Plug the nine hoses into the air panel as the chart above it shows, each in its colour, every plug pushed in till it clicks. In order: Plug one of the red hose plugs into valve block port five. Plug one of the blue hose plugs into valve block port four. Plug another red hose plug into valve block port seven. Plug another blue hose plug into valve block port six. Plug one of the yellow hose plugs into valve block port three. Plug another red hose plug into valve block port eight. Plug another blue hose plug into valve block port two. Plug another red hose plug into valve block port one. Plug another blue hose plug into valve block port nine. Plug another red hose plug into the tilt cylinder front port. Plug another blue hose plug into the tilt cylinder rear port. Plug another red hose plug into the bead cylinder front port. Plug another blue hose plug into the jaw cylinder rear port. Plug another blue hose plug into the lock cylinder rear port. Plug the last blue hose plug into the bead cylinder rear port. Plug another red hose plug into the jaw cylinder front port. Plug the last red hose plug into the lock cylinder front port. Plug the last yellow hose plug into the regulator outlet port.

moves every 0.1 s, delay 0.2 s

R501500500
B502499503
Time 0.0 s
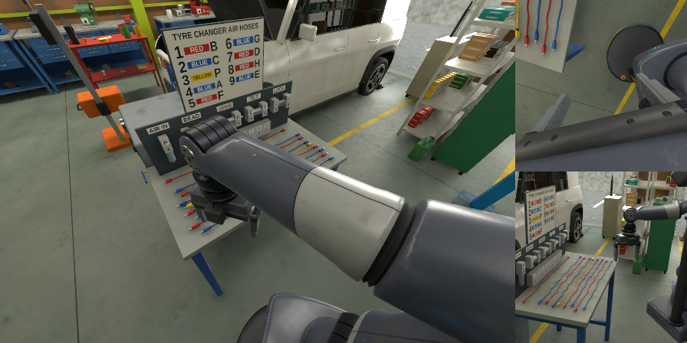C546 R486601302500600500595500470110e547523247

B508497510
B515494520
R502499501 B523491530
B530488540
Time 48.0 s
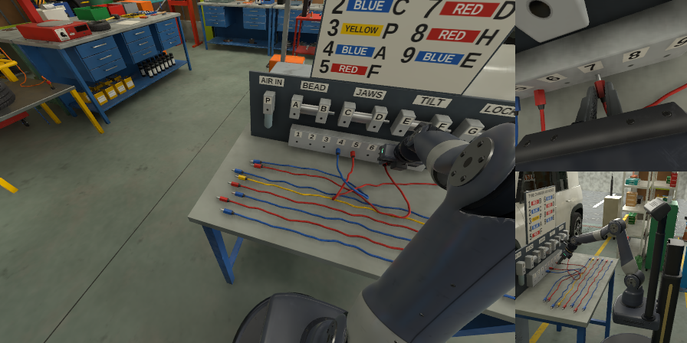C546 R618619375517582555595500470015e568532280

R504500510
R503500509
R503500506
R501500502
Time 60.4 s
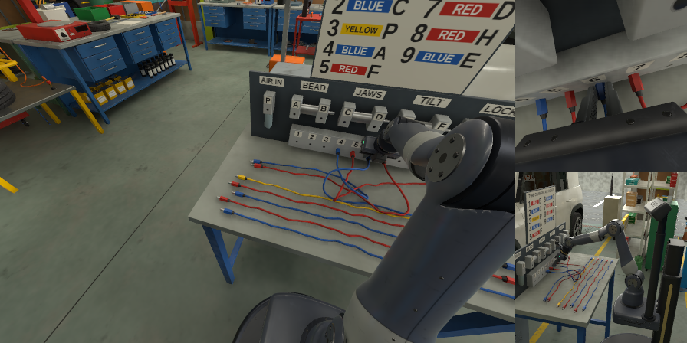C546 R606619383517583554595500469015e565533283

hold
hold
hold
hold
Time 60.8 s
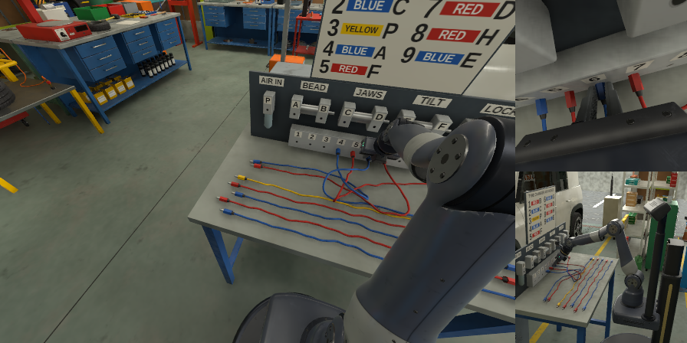C546 R606619382518582555595500469015e564533282

R500499498500500500515
R500499498500500500511
hold
hold
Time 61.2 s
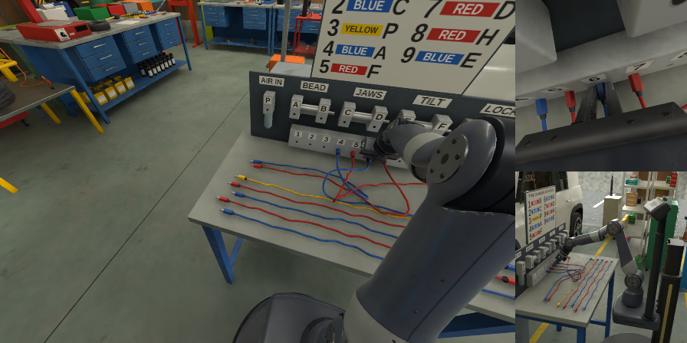C546 R606619382518582555595500469020e564533282

R499497498
R498492493
R496483486500501500500
R496473476500502500500
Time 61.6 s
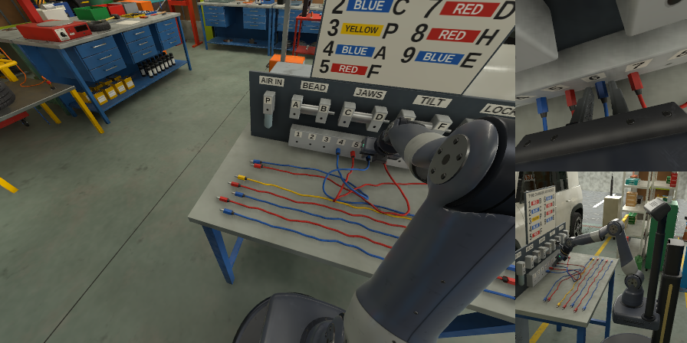C546 R605618382518582555595500469026e564532281

R500469469500505500500
R510478466500511500500
R518489468500516500500
R522496472500518500500
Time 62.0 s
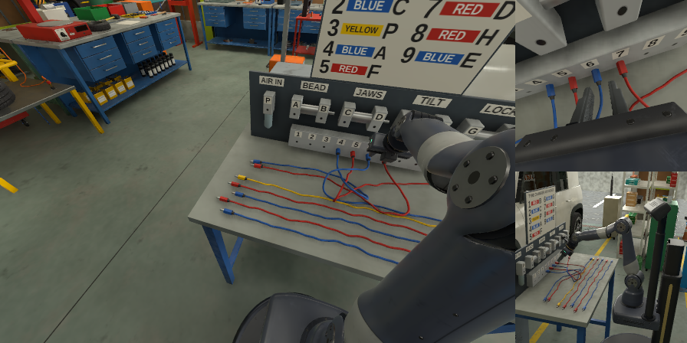C546 R605607371521582554593500464026e560528271

R524500475500519500500
R524502476499519500500
R523501476499518500500
R524501476500518500500
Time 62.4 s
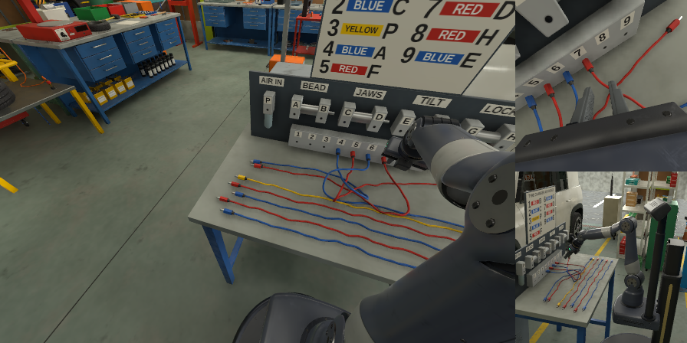C546 R615606359534582546580501440026e557526264

R524502475500519499500
R523502476500519499500
R524501476500519500500
R524501476500518500500
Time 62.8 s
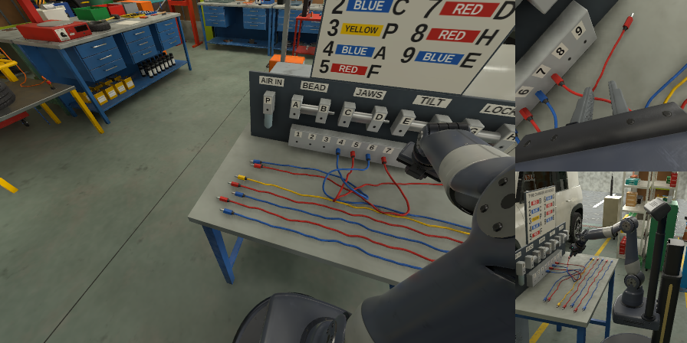C546 R625607348546582535560500420026e558525262

R524501475500518500500
R523502475499518500500
R523502475499519500500
R523502476500518499500
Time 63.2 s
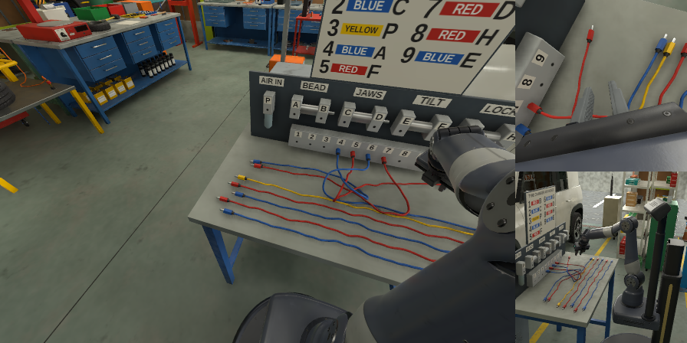C546 R635608338553582521536501407026e559526262

R523501476500518499500
R523501476500518500500
R523501475500519500500
R523501476500518500500
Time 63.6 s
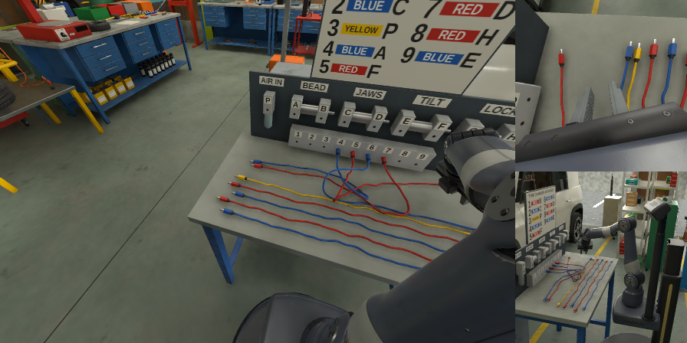C546 R645609328557582506509500400026e562527264

R523504476500518500500
R524507475500517499500
R523513476499515499500
R521521478499511500500
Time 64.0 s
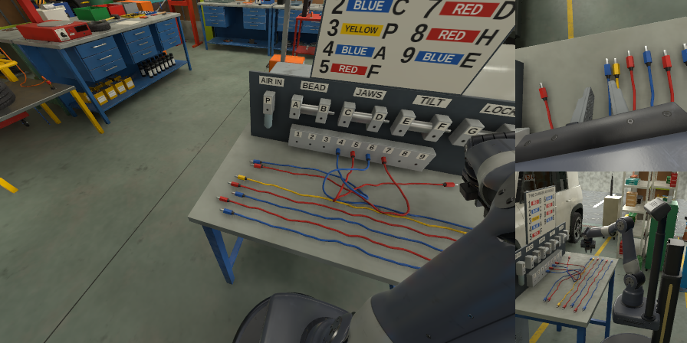C546 R655610317556582490482500402026e568528267

R516524483500507500500
R510520488
R505512494
R502505498
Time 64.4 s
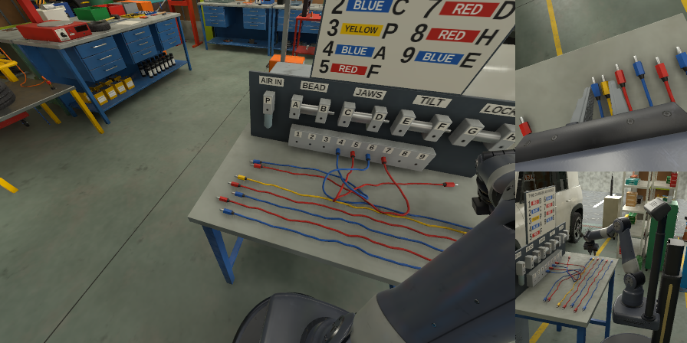C546 R664619309554582481468500405026e575531270

hold
R499499500
hold
hold
R506502497500500500494
